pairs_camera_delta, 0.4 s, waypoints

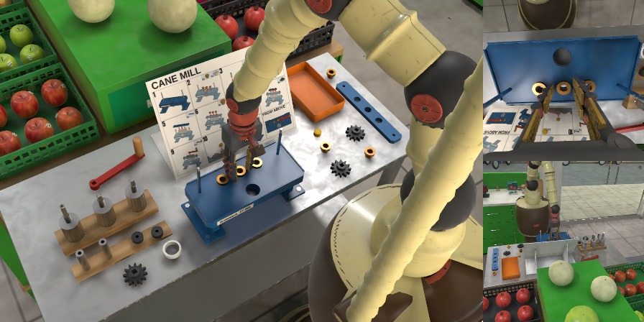R -4 19 1376, -3 60 80, -85 41 -34, 44. Base. Camera 1233, 3 -60 -80

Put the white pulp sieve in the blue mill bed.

position x=-11 y=+19 z=-54 grip=+18 | base forward=+0 left=+0 turn_left=+0.0
